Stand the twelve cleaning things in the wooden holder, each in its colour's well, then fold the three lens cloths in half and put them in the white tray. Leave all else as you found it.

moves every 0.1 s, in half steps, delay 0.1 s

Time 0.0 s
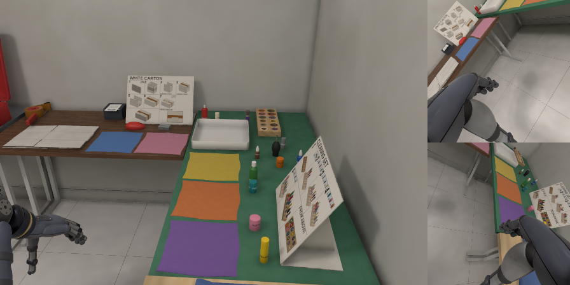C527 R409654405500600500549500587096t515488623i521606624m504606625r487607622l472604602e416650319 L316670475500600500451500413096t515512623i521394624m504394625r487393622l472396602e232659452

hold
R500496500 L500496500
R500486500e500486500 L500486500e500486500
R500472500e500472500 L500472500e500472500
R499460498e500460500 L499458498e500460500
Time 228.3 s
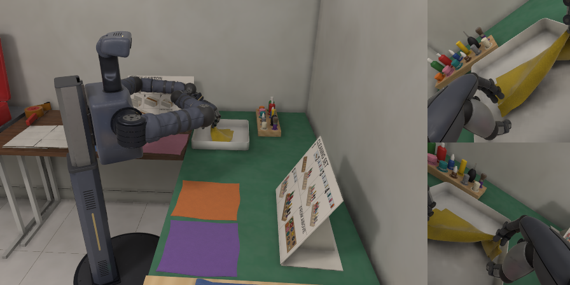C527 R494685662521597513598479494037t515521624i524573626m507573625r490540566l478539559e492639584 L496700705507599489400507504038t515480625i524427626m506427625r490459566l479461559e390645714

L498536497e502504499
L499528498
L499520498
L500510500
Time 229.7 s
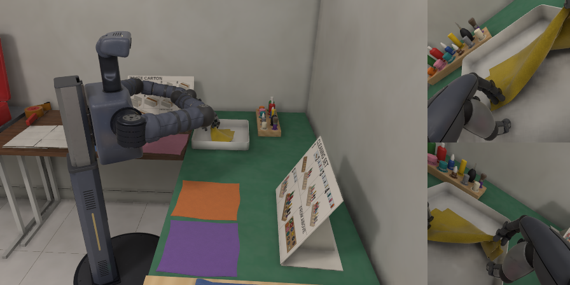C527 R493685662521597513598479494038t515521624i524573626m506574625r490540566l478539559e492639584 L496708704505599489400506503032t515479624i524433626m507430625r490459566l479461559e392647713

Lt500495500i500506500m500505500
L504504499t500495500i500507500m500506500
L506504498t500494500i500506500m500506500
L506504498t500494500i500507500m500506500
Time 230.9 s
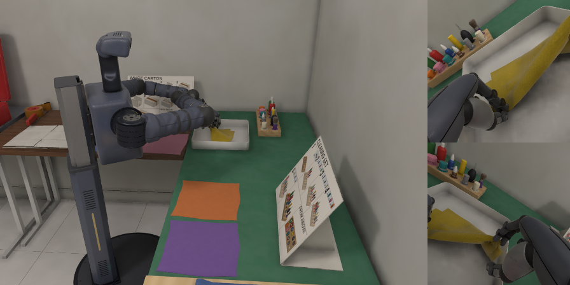C527 R494685662521597513598479494037t515521624i524573626m507573625r490540566l478539559e492639584 L500708704506599489400506503000t515465626i524453624m507446626r490459566l479461559e395648713

Ri500500499 Lt501488496i498504499m499506498r500500499l500500499
Lt502482493i497507497m499510496r500500497l500500497
Lt502479491i497508496m499511495l501500497
Lt503480492i497507497r500500497
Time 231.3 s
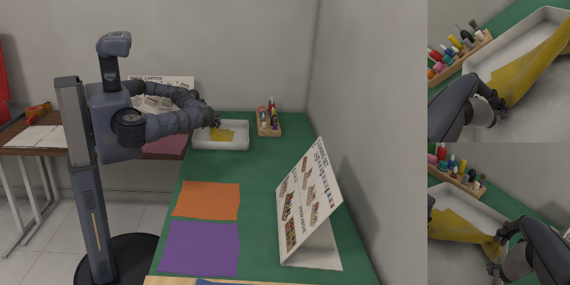C527 R494685662521597513598479494037t515521624i524573625m507573625r490540566l478539559e492639584 L500708704506599489400506503000t514461625i523454624m506446625r490459564l478461558e395648713

Ri500501500 Lr500500497l501499498
Ll500500498
Lr500500497l500500498
Ri499501500m499500500 Ll500500498
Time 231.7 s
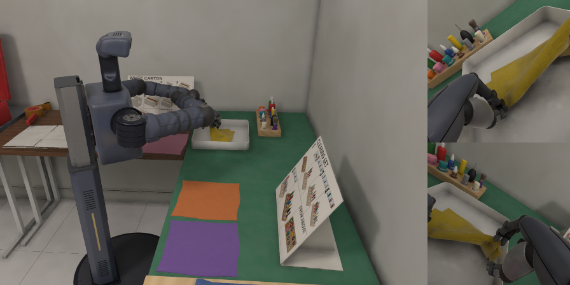C527 R494685662521597513598479494037t515521624i524573625m507573625r490540566l478539559e492639584 L501708704506599489400506503000t514460624i522454624m506447625r490460560l479460554e395648713

L498504501r500499497l500499498
R503500501 L499496503499500503500l500499498
R506498498 L503488505l500499498
R508498497499502503500 L507478507498502501500r499499498
R511496498m501500500 L513470508497502502500l500499499
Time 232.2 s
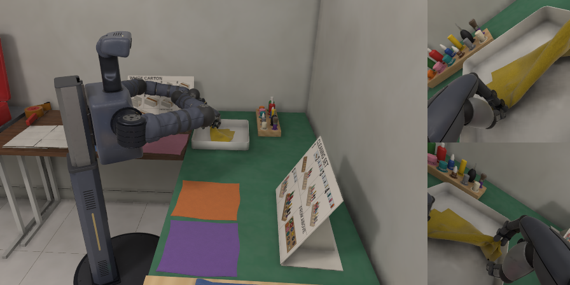C527 R494685662521597513598479494037t515521624i523573625m506573625r490540566l478539559e493639584 L501707705505599489400505503000t513459624i522455624m506447625r490459557l478459552e396648713

R512496497499500503500i501500501 L516466509498502504500r499499499
R515496497 L517464508498504501500r500499499
R517496496501500502500 L519464507497504502500
R519494497501500504500i500499500 L522462507r500499500
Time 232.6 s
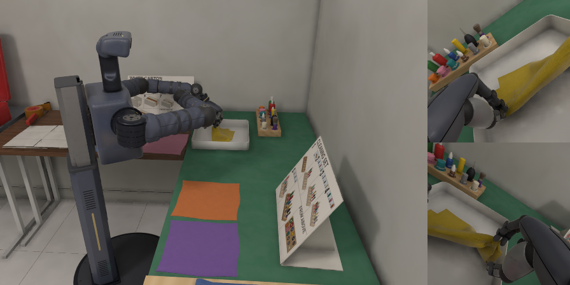C527 R497684661519597512598481494038t515521624i524574626m507573625r490540566l478539559e494638583 L504700706503599487400504505000t513459624i522455624m506447625r490458556l478458551e399646712

R522492497501500504500 L526458507
R527492497501500504500e512484485 L529460504
R528492496501500504500e511474488 L534458501
R533492495501500504500 L538460499
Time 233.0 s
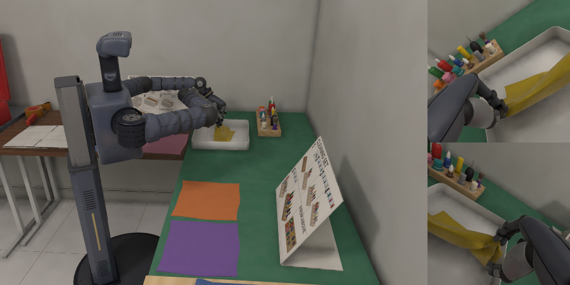C527 R501683661516598513599484493037t515521624i524573626m507573625r490540566l478539559e496637580 L509692708502599486400503506000t513459624i522455624m506447625r490457556l478458551e405644711

R536492496501500504500 L539462498
R537494494502500506500 L542468498
R538494496502500506500 L544474497
R540496495501500504500 L543478496e545486482
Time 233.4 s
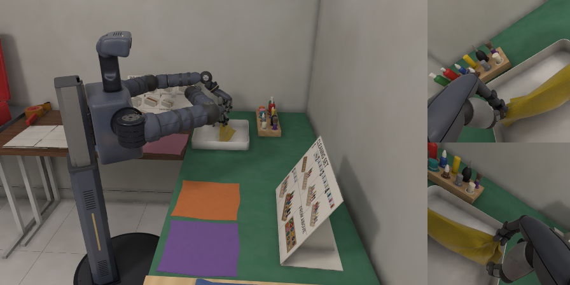C527 R509681660513598513599488493037t515521624i524573626m507573625r490540566l478539559e498634577 L518684708502599486400503506000t513459624i522455624m506447625r490457556l478458551e414642709

R540496495501500504500 L541482497e543482481
R540496495 L540486499
R538496496499500503500 L539490498
R539498498499500503500 L538490496
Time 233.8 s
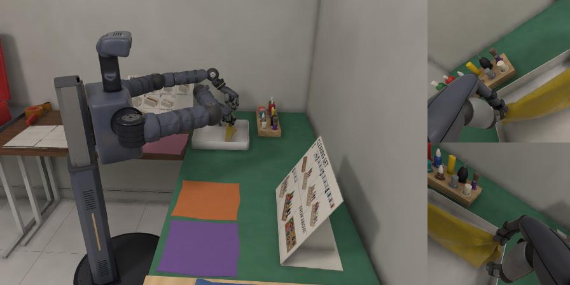C527 R517681659509599513599491493037t515521624i524573626m507573625r490540566l478539559e500633574 L527680707502599486400503506000t513459624i522455624m506447625r490457556l478458551e424639705

R537498497501500504500 L536494496
R534498497 L532496498
R528498496 L528496498
R521498498501500502500 L521496498
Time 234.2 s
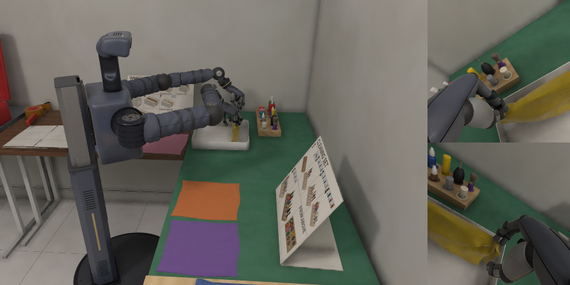C527 R525680659507599513600494493037t515521624i524573626m507573625r490540566l478539559e501633573 L534679707502599486400503506000t513459624i522455624m506447625r490457556l478458551e433638699

hold
L502500499
hold
hold
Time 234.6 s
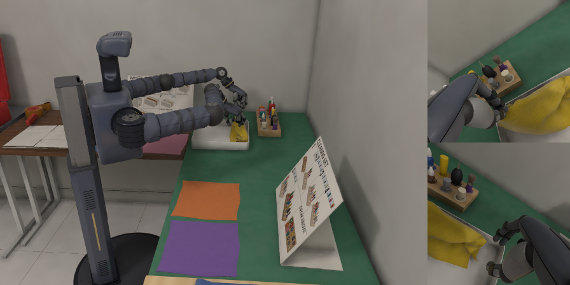C527 R528680659506599513600495493037t515521624i524573626m507573625r490540566l478539559e501633572 L537678706502599486400503506000t513459624i522455624m506447625r490457556l478458551e436637697

hold
hold
hold
L489498502
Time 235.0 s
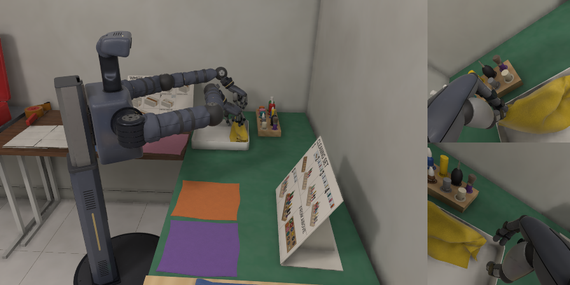C527 R528680659506599513600495493037t515521624i524573626m507573625r490540566l478539559e501633572 L537678706502599486400503506000t513459624i522455624m506447625r490457556l478458551e436637697

L478496503
R500500500 L469494504
L464492504
L462492504
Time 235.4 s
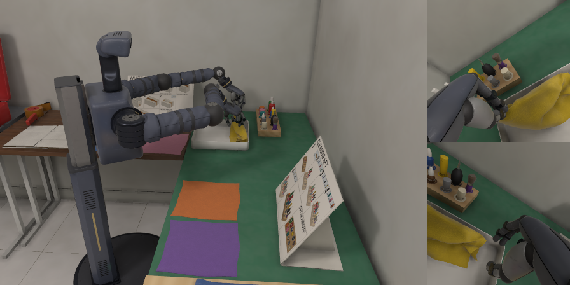C527 R528680659506599514600495493037t515521624i524573626m507573625r490540566l478539559e501633572 L533678707502599486400503506000t513459624i522455624m506447625r490457556l478458551e431638700

L462492504
L462492504
L462494504
L463494506
